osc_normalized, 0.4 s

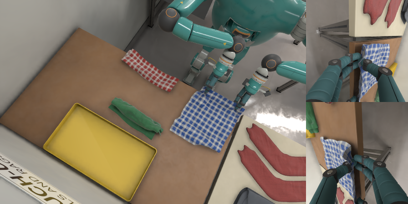R 509 -6 823, 64 0 -77, -77 2 -64, 0, tips 0 -9 145, 12 1 145, -12 1 146. L 510 153 823, 65 0 -76, 76 0 65, 0, tips 0 11 145, 12 0 145, -12 1 146. Base. Camera 974 -109 1669, -31 -10 -95, -49 87 7

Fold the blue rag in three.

[0.048, -0.001, 0.148, -0.007, 0.026, 0.000, 1.00, 0.000, 0.021, -0.014, 0.000, -0.014, -0.007, 0.000, -0.020, -0.014, 0.043, 0.001, 0.150, 0.010, 0.040, 0.002, 1.00, 0.000, -0.021, -0.013, 0.000, 0.013, -0.007, 0.000, 0.013, -0.007, 0.000, 0.000, 0.000]
